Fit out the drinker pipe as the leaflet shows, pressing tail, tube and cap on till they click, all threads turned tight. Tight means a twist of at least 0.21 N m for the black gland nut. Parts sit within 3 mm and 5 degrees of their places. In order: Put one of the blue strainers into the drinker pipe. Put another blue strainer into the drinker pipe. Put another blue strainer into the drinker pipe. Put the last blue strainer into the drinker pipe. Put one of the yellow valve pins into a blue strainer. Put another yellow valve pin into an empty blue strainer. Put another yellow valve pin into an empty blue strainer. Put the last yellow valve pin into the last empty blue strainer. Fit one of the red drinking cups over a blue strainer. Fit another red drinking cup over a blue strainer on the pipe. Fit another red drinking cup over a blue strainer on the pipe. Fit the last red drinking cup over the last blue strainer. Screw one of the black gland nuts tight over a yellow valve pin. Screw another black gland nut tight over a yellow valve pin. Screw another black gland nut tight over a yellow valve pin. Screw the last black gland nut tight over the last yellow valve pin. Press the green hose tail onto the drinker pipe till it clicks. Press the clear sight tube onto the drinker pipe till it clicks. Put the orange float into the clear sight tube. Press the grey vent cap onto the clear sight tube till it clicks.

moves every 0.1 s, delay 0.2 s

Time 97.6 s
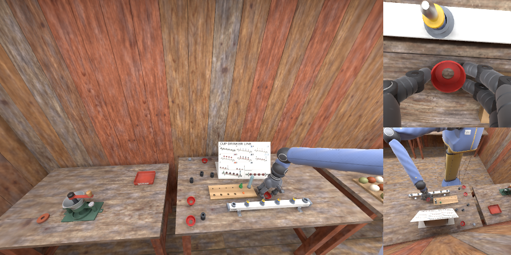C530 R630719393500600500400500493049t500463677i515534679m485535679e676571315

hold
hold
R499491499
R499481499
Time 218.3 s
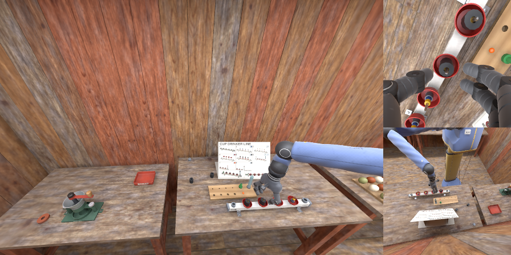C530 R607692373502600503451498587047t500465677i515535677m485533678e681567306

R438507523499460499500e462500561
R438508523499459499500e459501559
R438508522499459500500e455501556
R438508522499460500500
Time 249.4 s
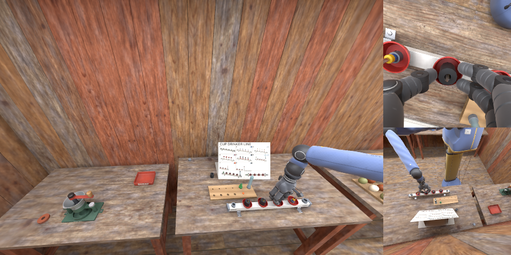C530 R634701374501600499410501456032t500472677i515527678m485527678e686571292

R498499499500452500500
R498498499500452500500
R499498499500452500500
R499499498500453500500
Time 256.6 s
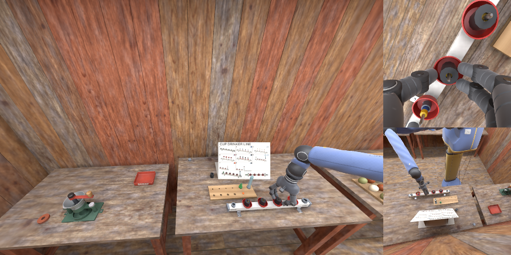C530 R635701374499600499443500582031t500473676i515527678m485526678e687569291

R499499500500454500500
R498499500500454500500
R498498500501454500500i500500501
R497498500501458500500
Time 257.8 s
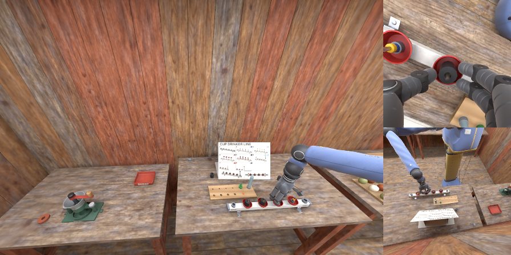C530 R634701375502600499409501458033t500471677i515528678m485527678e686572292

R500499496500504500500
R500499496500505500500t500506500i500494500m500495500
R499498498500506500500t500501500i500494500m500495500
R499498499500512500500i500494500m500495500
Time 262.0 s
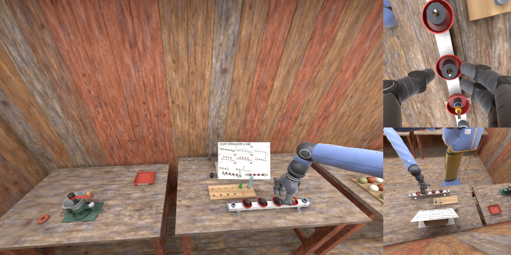C530 R633693373498600500516500599045t500466676i515534677m485534679e687564289

R452488521501462500500i500499500e487546530
R453497520500465499500m500499499e485544533
R464501515500474499500e486534527
R473503510500480500500e489521520
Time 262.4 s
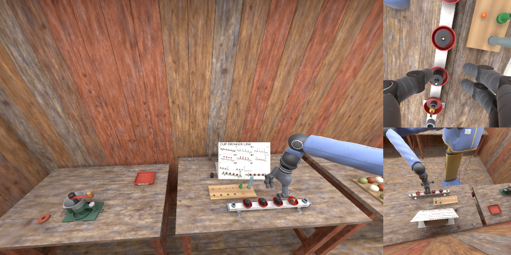C530 R620686379498600500475499597046t500466676i515534677m485534679e685575296

R476504508500482500500e490512519
R476503509501483500500e489507521
R473504510501481500500e487506524
R470505512500477499500e485506528
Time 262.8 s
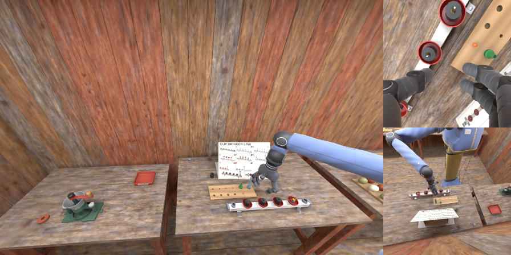C530 R607687384499600500444499583045t500466676i515534678m485533678e679585306

R467506514500475499500e483507530
R464507515500474500500e481509530
R455510519501467500500e474511537
R446512523501459500500e466513545
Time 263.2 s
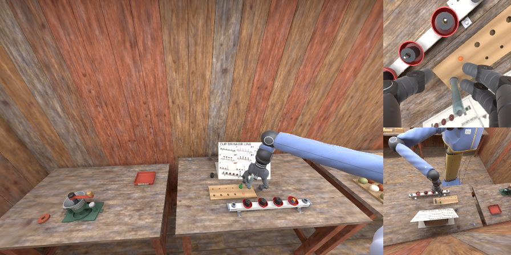C530 R595690390499600500420499560045t500466676i515534678m485533678e673588318

R441512525501456500500e460514548
R440512525500455500500e458513546
R442512526501455500500e456513543
R443512527501455500500e455513540
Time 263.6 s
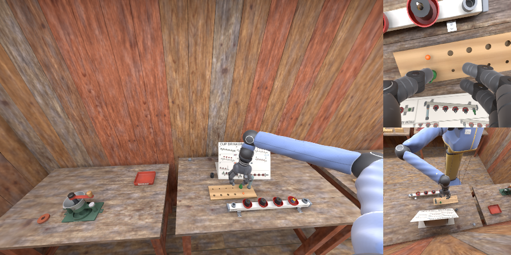C530 R573695399499600500400499508045t500466677i515534678m485533678e658593336

R444513529501455500500e451513539
R448513531501456500500e452508536
R458512533501462500500e457491534
R471511533501467500500e463477531
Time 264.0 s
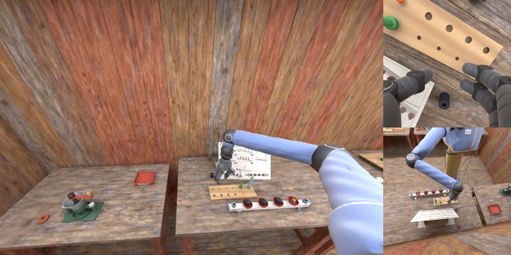C530 R546702412500600499422500437045t500466677i515534678m485533678e632599358

R490507532501472500500e475471523
R503505529501476500500e486479513
R508503523501482501500e493491506
R507502517501486501500
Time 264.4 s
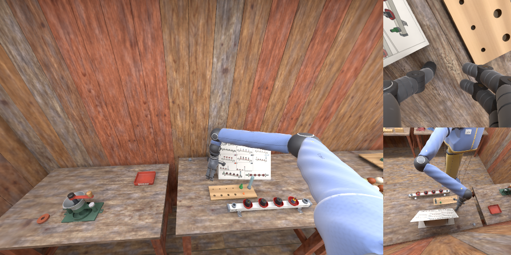C530 R536707425501600499456500410045t500466677i515534678m485533678e622591367

R504501509
R500499502501498500500
hold
hold
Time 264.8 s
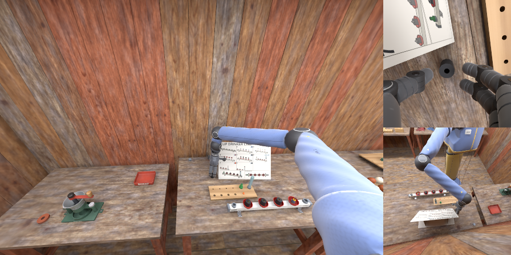C530 R539709433500600500475500403045t500466677i515534678m485533678e619588369

hold
R500500499t500501500
R500506500t500505500i500496500m500496500
R499513501
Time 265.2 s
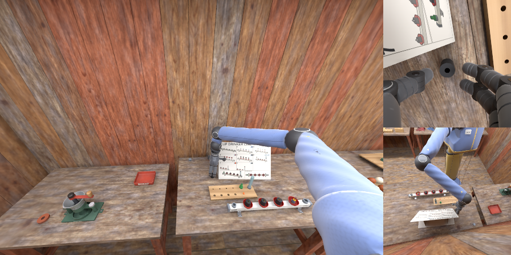C530 R539708433500600500475500403045t500466677i515534678m485533678e619588369

R498516500t500505500i500496500m500496500
R499514499t500505500i500496500m500496500
R500508499t500505500i500496500m500496500
Rt500505500i500496500m500496500
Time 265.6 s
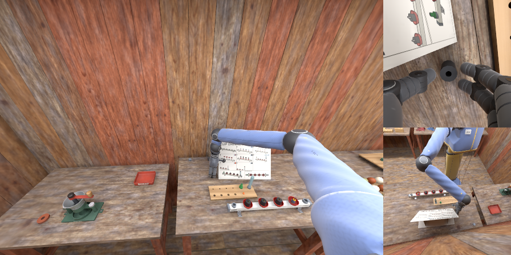C530 R539715434500600500475500403036t500471676i515530678m485529678e617591369

Rt500505500i500496500m500496500
Rt500505500i500496500m500496500
Rt500505500i500496500m500496500
Rt500499500i500496500m500500501
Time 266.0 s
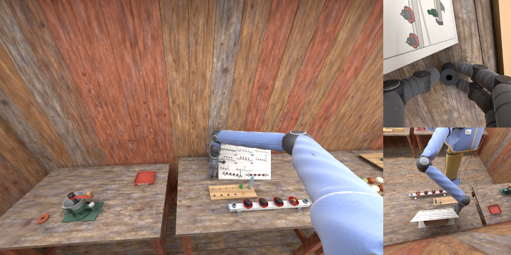C530 R539716434500600500475500403026t500476676i515526678m485525678e617592369

Rt500502499i500499500m500499500
Rt500505498i500498499m500497499
Rt500506498
Rt500504499m500498499
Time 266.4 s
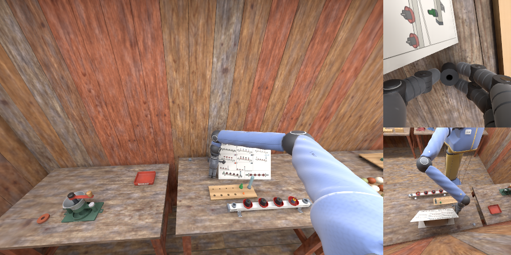C530 R539716434500600500475500403023t500478677i515524678m485524678e617592369

R499497498i500497499m500497499
R499491497500498500500
R497484495500496500500t500504499
R490478484500492500500
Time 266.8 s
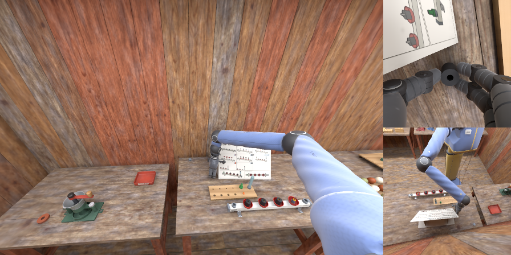C530 R539716434500600500476500403022t500479676i515524678m485523678e618591369

R483477472500487499500
R481481465500485499500e501487502
R485486463499486500500t500504499i500496499m500496499e503480502
R503489463499486500500t500505498e514482495
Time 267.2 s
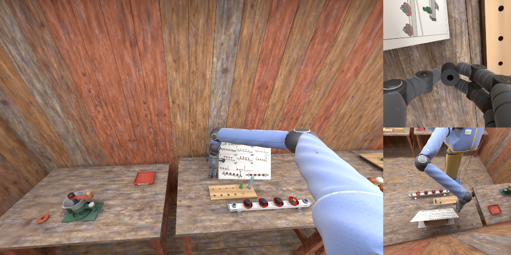C530 R535708427500600501487501401022t500479676i515524678m485523678e619588368

R522488464499484500500e530487484
R541487466499482500500e543488474
R554486468499479500500i500495499e551487466
R560486473499478500500e551487462
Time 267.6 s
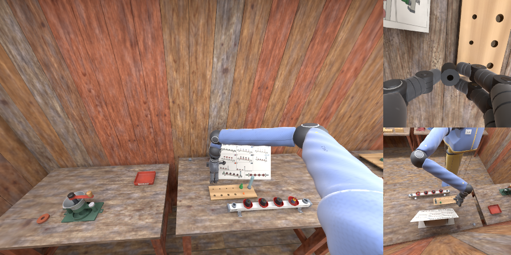C530 R537703413501600501509501400021t500480676i515524678m485523678e627580366

R562486477499477500500e548487460
R562487479499478500500
R562488480499478500500
R563488480499478500500
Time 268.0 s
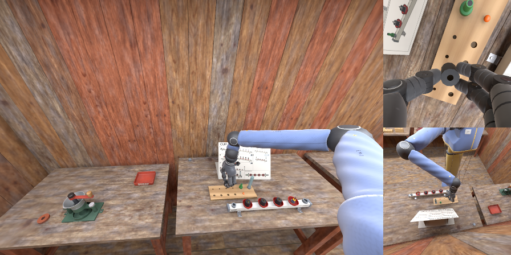C530 R564698401500600501544501410021t500480676i515524678m485523678e653573346

R562487480499478500500
R562487480499478499500
R562488480500478499500
R562488480500477500500
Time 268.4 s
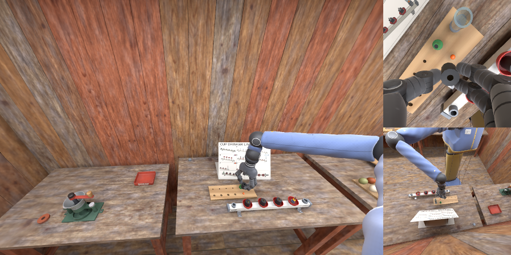C530 R592693393500600500571501430021t500480676i515524678m485523678e671570324

R562487480500477500500
R562487480500478499500
R562487480500478499500
R562488480500478500500
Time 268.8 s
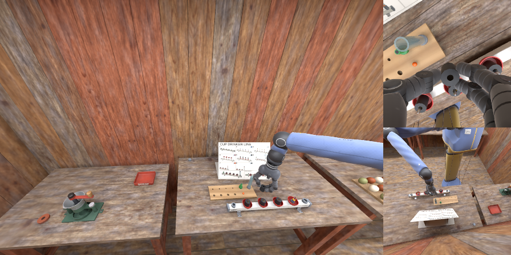C530 R619688386500600501590501457021t500480676i515524678m485523678e683567302

R560489481500478500500
R555494482500480499500e509500463
R547500485500483499500e506501472
R531506490499487499500
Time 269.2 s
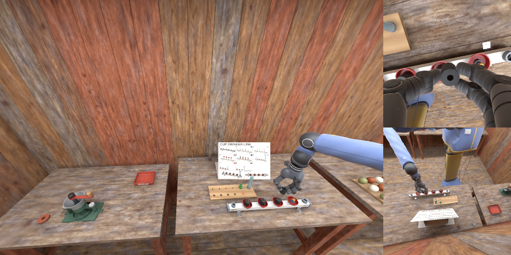C530 R645684379499600501599501488021t500480676i515524678m485523678e689566283

R516509494500491499500
R505508497
hold
R498498499500500500500
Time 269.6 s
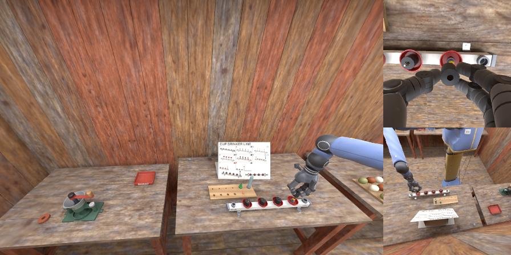C530 R657686376500600500600500505021t500480676i515524678m485523678e690565279

hold
hold
R499499500501500496500
R498500501502500494500
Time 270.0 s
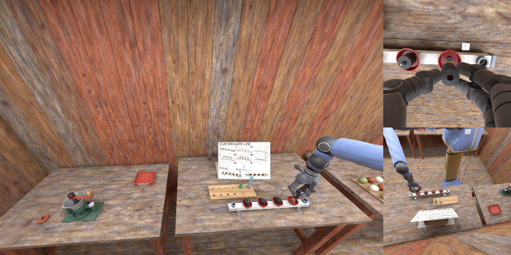C530 R658687375500600500600500506021t500480676i515524678m485523678e690565278

R498502501501500495500
R499505500
R499510499
R500515498
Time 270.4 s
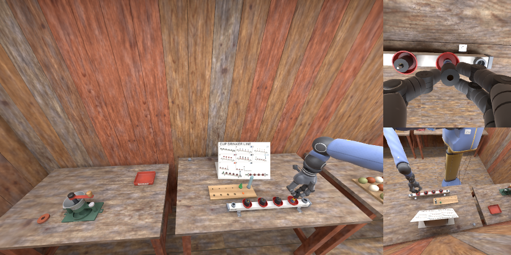C530 R657688376506600502600494506021t500480676i515524678m485523678e690566280

R500516498
R499515499
R498509499
hold
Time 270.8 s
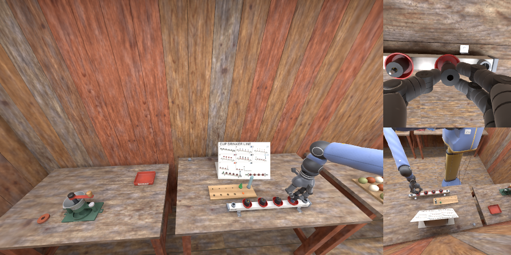C530 R658696376506600501600494505021t500480676i515524678m485523678e689566283

hold
hold
hold
R500502499t500506499i500493498m500495499
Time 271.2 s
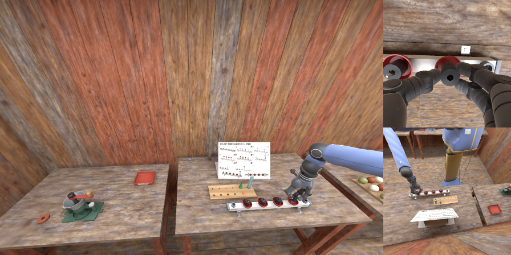C530 R658697376506600502600494505021t500480676i515524678m485523678e689566283

R500505499t500510497i500490497m500491498
R499506498t500512496i500489496m500490497
R499505498500502500500t500513495i500488496m500490497
R499504498500514500500
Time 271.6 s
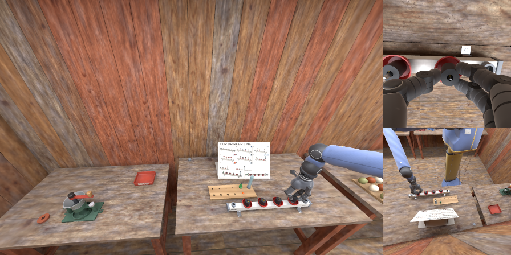C530 R658699376506600502600494506020t500480676i515523678m485522678e689566284

R500503499500527500500
R500500501500538500500
R500497502500545500500
R500497502501548500500
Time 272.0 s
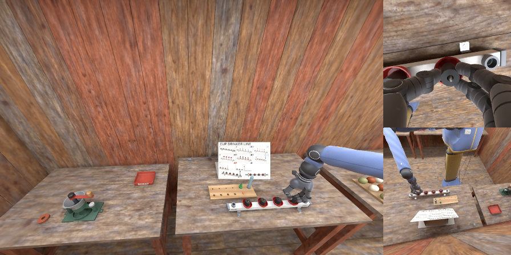C530 R658701376506600499595494471019t500481676i515523677m485522678e688567286

R501497501501548499500
R501497501500549499500
R502498501500550500500
R502498500500550500500
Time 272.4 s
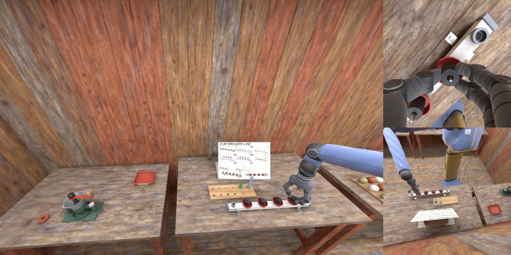C530 R658701377504600496552494415019t500481676i515523678m485523678e688567289

R502497500500551500500
R502497499500551500500
R502498499500550499500
R502498498500551499500
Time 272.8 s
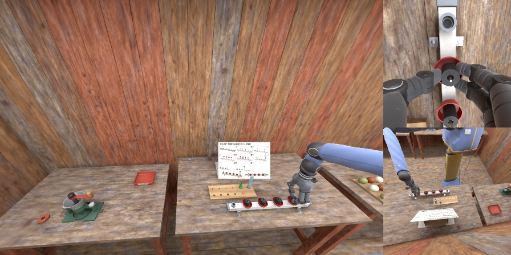C530 R659701377500600494489494401019t500481676i515523678m485523678e688567289

R502497498500551500500
R501497497501551500500
R501498497501549500500
R500498497500549500500
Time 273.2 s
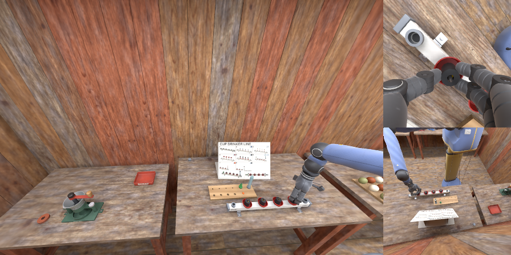C530 R660701377496600495425494435019t500481676i515523678m485523678e688567287

R500497497500549500500
R499498497500548500500
R499498497500548500500
R498497497501549500500
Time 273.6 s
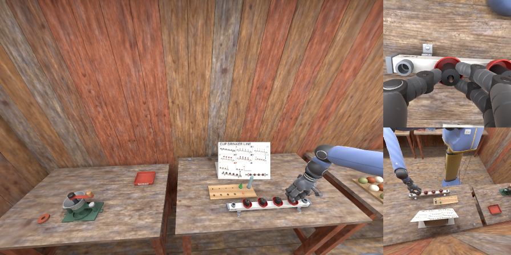C530 R660701376494600499400494501019t500481676i515523678m485523678e689565283

R498498497501548500500
R498498497500547500500
R497498497500546500500
R497498498500546500500
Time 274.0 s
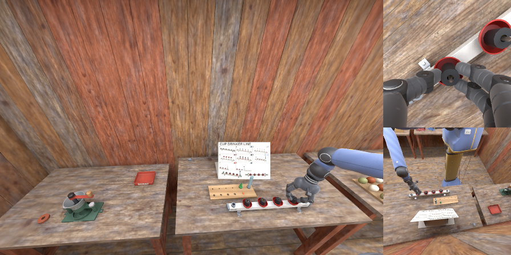C530 R660701375495600504431494572019t500481676i515523678m485522678e690564279

R497498498500547500500
R497498499500547500500
R496498499500546500500
R496498499500546499500
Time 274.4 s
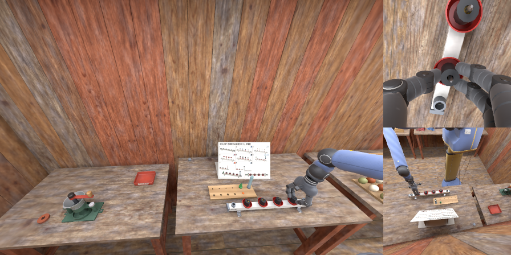C530 R659701375498600506484494599019t500481676i515523678m485522678e690563278

R497498500500546499500
R497498500500545500500
R497498500501541500500
R498498500500532500500
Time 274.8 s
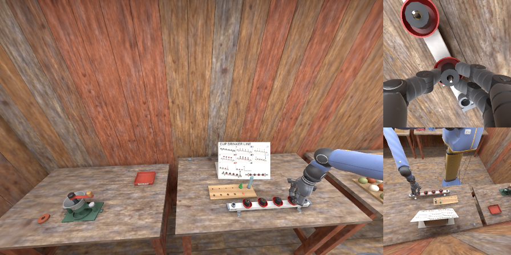C530 R658701375502600506550494586019t500480676i515522678m485522678e690563280

R498498500500516500500
R499498499
hold
Rt500510496i500490496m500491497
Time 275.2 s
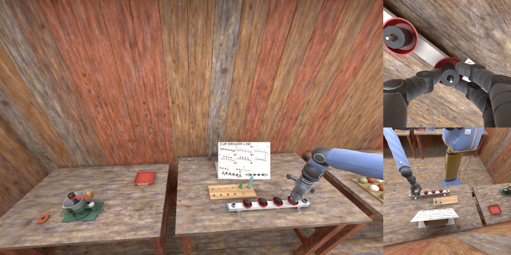C530 R658701375504600505578494562019t500480676i515522678m485522678e690564281

R499497499500499500500t500506498i500495498m500495498
R499497499500497500500t500501500i500499500m500499500
R499497499500491500500t500499500i500501500m500501500
R499497498500479500500t500498500i500502500m500503500
R500498498500468500500t500497500i500503500m500504500
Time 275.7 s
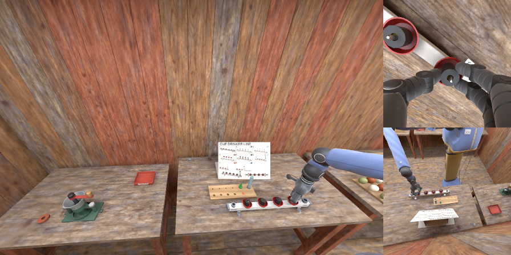C530 R658701375504600505577494564021t500480677i515523678m485523678e690564281

R501498498500459500500t500494500i500505500m500504500
R501498498500455500500t500494499i500503500
R501498498500454500500t500496500i500501500m500501500
R501498498500453500500i500499500
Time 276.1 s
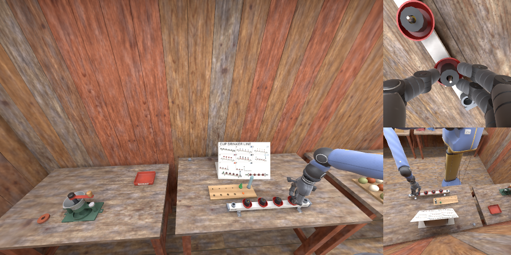C530 R658701375502600506542494590028t500476677i515526678m485527678e690563280

R501498498500453500500
R502499499500453500500
R501498501500454501500m500499500
R501498500500453501500
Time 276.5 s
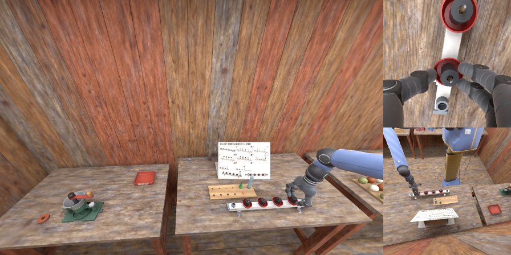C530 R659701375498600505475494597033t500472677i515527678m485528678e690562279

R501498500500453500500
R500498501500453500500
R500499501500454500500
R500498501500453500500
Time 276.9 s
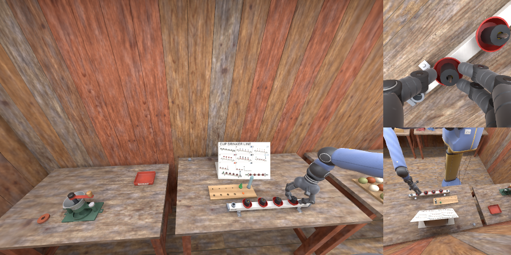C530 R660701375494600502414494551033t500472677i515527678m485527678e690563281

R499498501500452500500
R498498501501451500500
R498498500501451500500
R499498500500451500500
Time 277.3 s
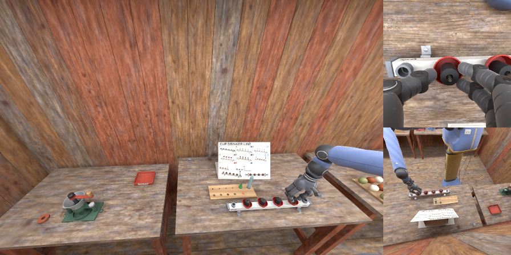C530 R660701376494600498402494482033t500472677i515527678m485527678e689564284

R498498501500451499500
R497499501500452499500
R497499500500451500500
R497498499500451500500
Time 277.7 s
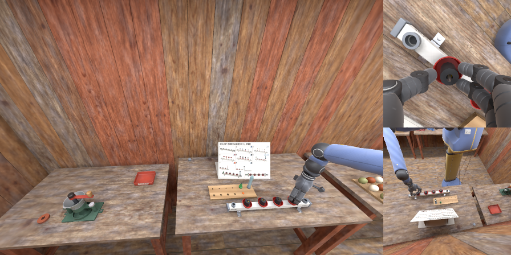C530 R660701377497600496432494427033t500472677i515527678m485527678e688565287

R497498499500451500500
R497498499500450500500
R497498498500450500500
R497498498500450500500
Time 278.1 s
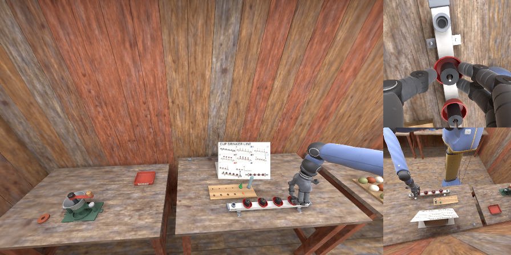C530 R659701377501600494507494400033t500472677i515527678m485527678e687567289

R498498498500451500500
R498498497500451500500
R498498496500451500500
R498499497500451500500
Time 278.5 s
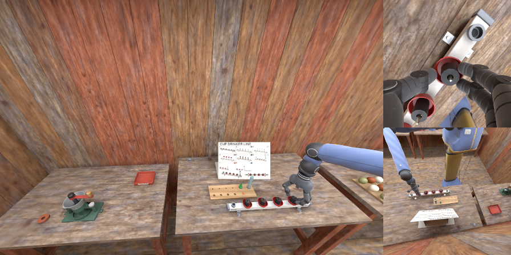C530 R658701377505600497572494431033t500472677i515527678m485527678e688566288

R498499497500454500500
R498498497500458501500
R499498498501468501500
R500498498501484500500
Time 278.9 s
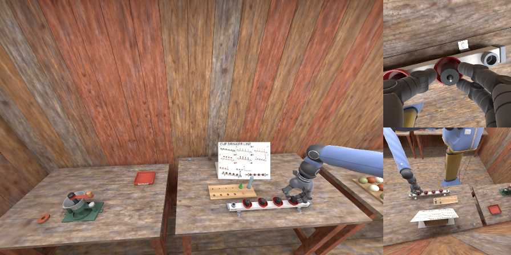C530 R658701376507600500599493486033t500472677i515527678m485527678e688565286

R499498498500496500500
hold
hold
R501499499500502500500t500505500i500496501m500494500
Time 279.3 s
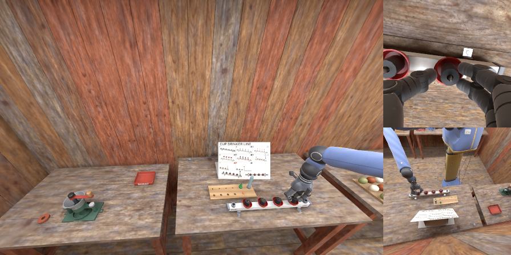C530 R658701376506600502599494516033t500472677i515527678m485527678e689563285

R501499499500504500500
R501498499500505500500t500505500i500495500m500494500
R500498499501506500500t500505500i500494500m500494500
R499498500501512500500t500502500i500494500m500499500
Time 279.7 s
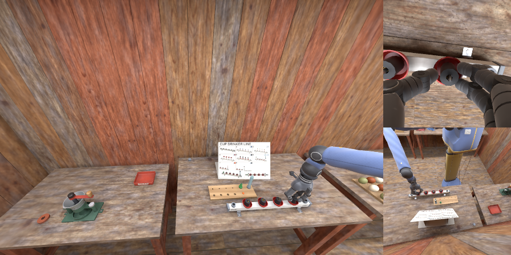C530 R658701376506600502599494512025t500476677i515524679m485523679e689563285

R499498500500521499500i500499499m500498499
R499499500500534499500t500506498i500496498m500494498
R499499500500544500500t500511496i500493497m500489496
R499498500500548500500t500515494i500490496m500487495
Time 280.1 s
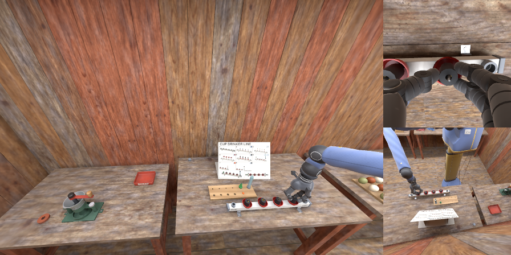C530 R658701376506600501600494494022t500477677i515521679m485522679e688564286

R500498500500549500500
R500498500500550500500i500490497
R500498500500549499500
R500498499500549499500
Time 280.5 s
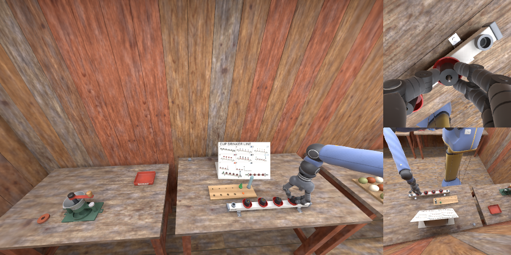C530 R658701376504600497567495426019t500478676i515520678m485520678e688566288

R500497499500549500500
R501498499500550500500
R501498499500550500500
R500497498500549500500
